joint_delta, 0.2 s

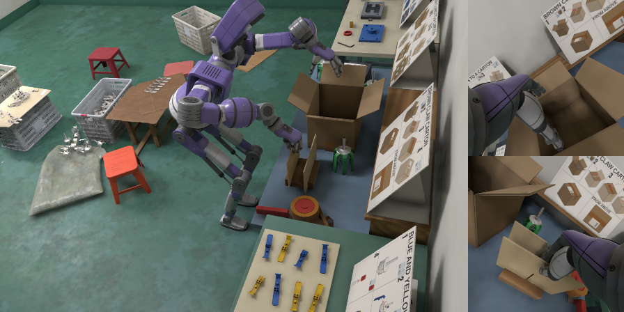R joints 12 112 11 128 66 -46 61, 475 -302 154, 0 0 -100, 100 0 0, 0, tips 15 38 124, 24 51 125, 6 52 124, -10 41 58. L joints 122 14 -54 97 53 -115 63, 544 -1 334, 0 0 -100, -100 0 0, 96, tips 15 12 123, 21 -106 124, 4 -106 125, -13 -107 122. Torso joints 338. Base. Camera 844 -1530 1326, -34 66 -67, 93 34 -14

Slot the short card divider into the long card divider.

R585507488481632493364500t502516494i498491497m500494497r500501498 B500500500
